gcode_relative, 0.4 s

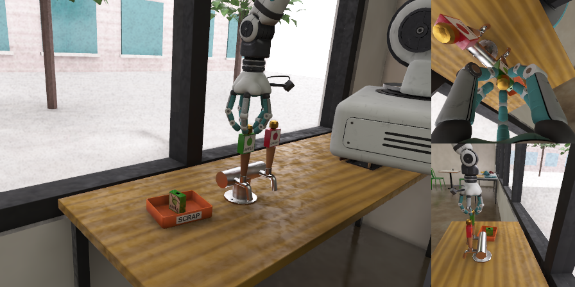R 440 -143 249, 0 0 -100, 43 90 0, 39, tips 0 -28 146, 26 -8 147, 16 23 147, -16 22 147, -26 -9 147. Base. Camera 86 707 464, 45 -85 -28, -87 -48 7

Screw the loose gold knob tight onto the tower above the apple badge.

G91 G1 X0.1 Y0.5 Z0.2 A0.0 B0.1 C-0.3 S29.0
M100 (thumb) 0.0 4.1 0.0
M100 (index) -6.4 2.0 0.0
M100 (middle) -2.8 -4.9 0.0
M100 (ring) 3.0 -3.8 0.0
M100 (little) 5.4 2.1 -0.2
